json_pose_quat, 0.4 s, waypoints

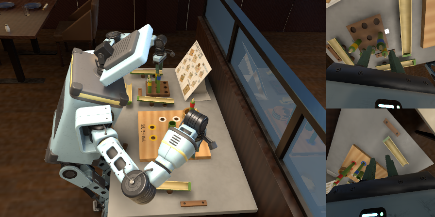R 431 -396 320, 14 11 -98, -68 -71 -18, 26. L 462 435 212, 0 -1 -100, -62 -79 1, 45. Base. Camera 86 -1098 1193, 20 74 -64, 97 -22 5
{"right": {"position": [0.431, -0.396, 0.320], "rotation": [0.077, -0.923, 0.375, -0.046], "gripper": 0.026}, "left": {"position": [0.462, 0.435, 0.212], "rotation": [0.005, 0.945, -0.327, 0.000], "gripper": 0.045}, "base": [0.000, 0.000, 0.000]}

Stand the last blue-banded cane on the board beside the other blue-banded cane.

{"left": {"position": [0.462, 0.436, 0.148], "rotation": [0.004, 0.946, -0.323, 0.000]}}
